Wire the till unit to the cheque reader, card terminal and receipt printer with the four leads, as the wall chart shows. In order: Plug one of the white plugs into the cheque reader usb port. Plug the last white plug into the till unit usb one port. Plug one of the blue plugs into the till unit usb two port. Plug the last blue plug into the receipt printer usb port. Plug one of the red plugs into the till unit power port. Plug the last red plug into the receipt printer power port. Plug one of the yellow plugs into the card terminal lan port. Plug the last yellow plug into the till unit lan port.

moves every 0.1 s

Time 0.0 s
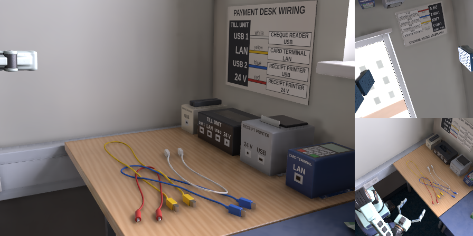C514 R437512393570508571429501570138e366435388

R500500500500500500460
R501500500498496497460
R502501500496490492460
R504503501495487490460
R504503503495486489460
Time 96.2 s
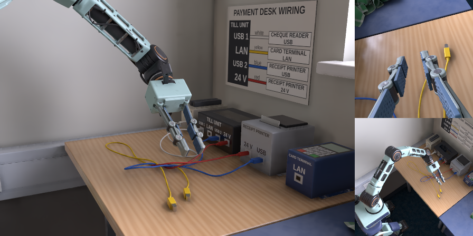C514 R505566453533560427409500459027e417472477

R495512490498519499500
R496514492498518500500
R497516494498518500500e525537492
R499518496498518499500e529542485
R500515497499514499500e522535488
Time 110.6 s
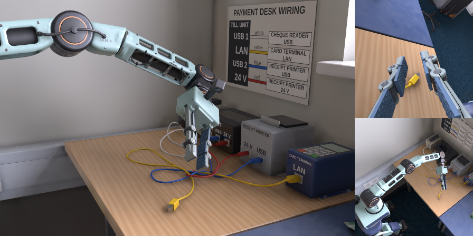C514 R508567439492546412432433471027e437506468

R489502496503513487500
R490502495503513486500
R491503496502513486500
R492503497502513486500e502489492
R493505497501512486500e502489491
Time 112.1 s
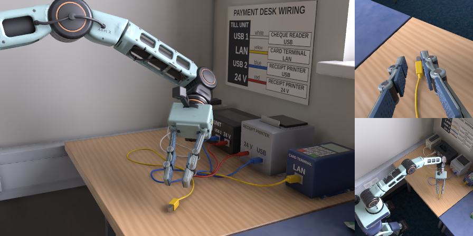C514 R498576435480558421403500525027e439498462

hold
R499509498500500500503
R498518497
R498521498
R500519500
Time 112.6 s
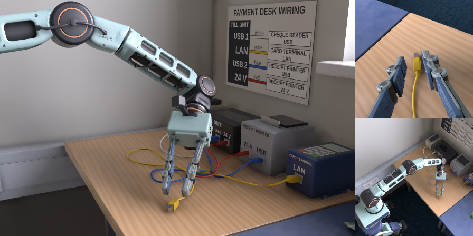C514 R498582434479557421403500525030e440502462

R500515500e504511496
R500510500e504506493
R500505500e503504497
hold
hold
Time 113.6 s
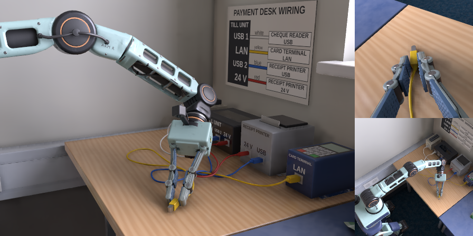C514 R498587434479558421403500525013e441505460

hold
hold
hold
R500493501503494495500
R498484503505489491500
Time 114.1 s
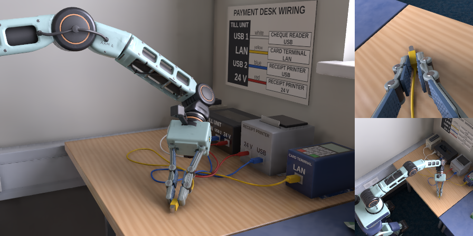C514 R498586434484559421402502522012e440500461

R496479505507487489500
R497482506508486489500
R498484508509487490500
R498484511509487491500
R498486513509487491500
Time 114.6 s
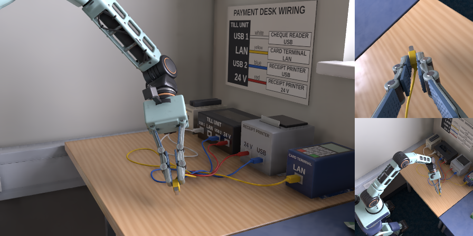C514 R497576438516570431402521498012e426468460

R498487515509487491500
R499488517510487492500
R500489520510487492500
R499490522510487492500
R499490525511486493500
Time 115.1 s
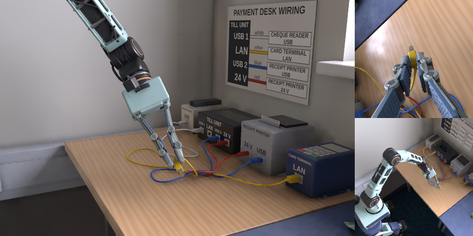C514 R496570448544576452410539480012e412452457

R500491526511486493500
R501493528511487493500
R502494531511487493500e481490504
R503494533511486493500
R502494534510486494500
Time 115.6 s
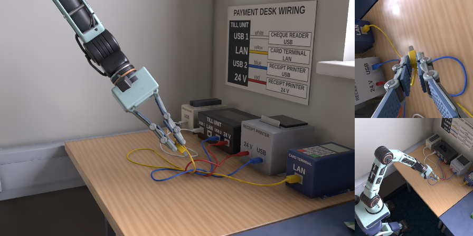C514 R497566464563576482424556468012e402445457

R502497532510487495500e497495495
R503498533510487494500e509497482
R504498534510486493500e517499474
R506497536511485493500
R507499537511485493500
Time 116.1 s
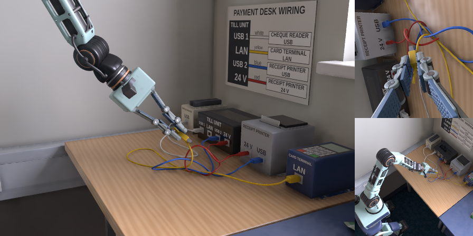C514 R498564482572568512440570461012e406444449

R508499536512485492500
R508500535512485492500
R509501532512485492500
R511502530512485492500
R511503527512486493500
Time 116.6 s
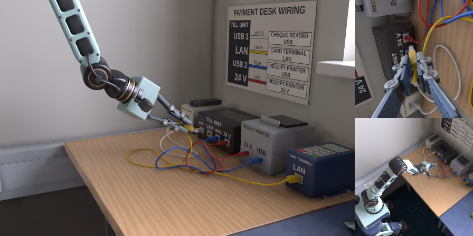C514 R502565500572553544461584463012e423453435

R512504524513486493500
R513505521513486493500
R514506519513486493500
R515507517513486494500e528548470
R516508514514486494500e525552471
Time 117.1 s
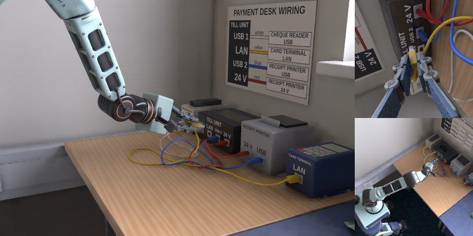C514 R509569512562532572479595476012e439474420

R516510510514486495500e521555473
R517512507513487496500
R512509504509491498500
R505504501504496499500
R502500499
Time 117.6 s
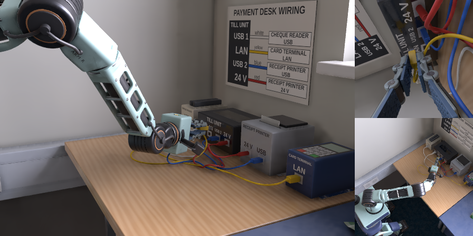C514 R515573516548515587487599490012e446496411

hold
hold
R498506511
R495511521499500499500
R496513523
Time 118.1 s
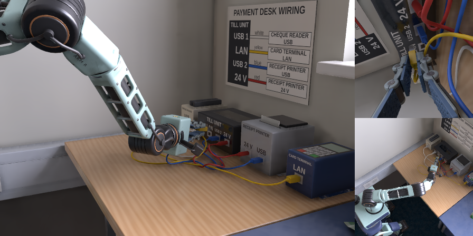C514 R514575520548515587488599490012e447498414

R498512517
R500511512
R501509509
R503506507
R505503505
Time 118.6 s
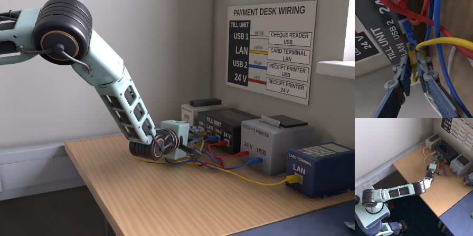C514 R514580527548515587488599490012e448504420

R505502504
R504501503
R504501503
R505502504
R506502504
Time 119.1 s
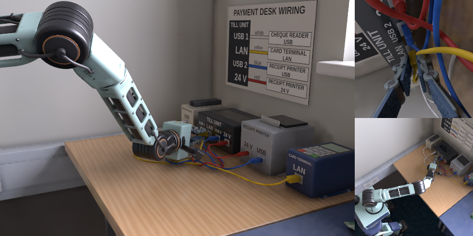C514 R516581528548514587488599490012e449506421

hold
hold
R504499502
R504498502
R505500502500501500500
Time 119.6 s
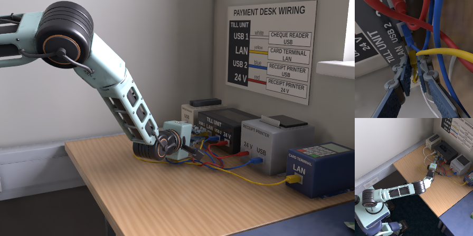C514 R516581528547515587488599490012e449505421

R506503503
R507505503500502500500
R508507504
R507507503499502500500
hold
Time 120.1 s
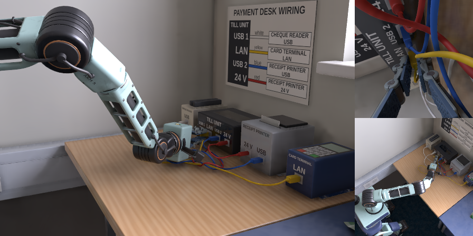C514 R516582529549513586489599491012e449507421

hold
R506506502498501502500
R509508502496501503500
R511511502495500504500
R510513503496502504500
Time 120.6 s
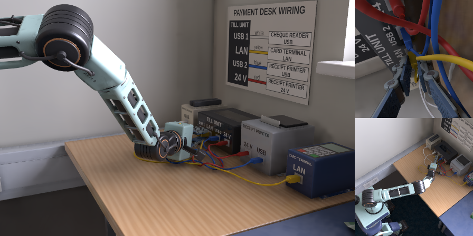C514 R517582529548515587488599489013e449507422

R508513504498504504500
R508513503497502503500
R510514503495499503500
R510515504496501504500
R510516505497504504500
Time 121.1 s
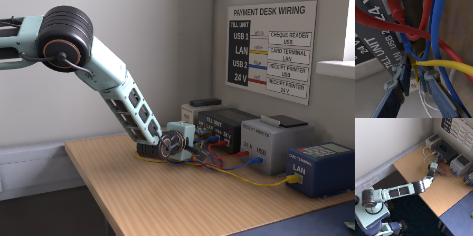C514 R518583529548516586487599489014e449508423

R511516504496502504500
R511516504495500503500
R510516504496501503500
R510516505498503504500
R510514505497502504500
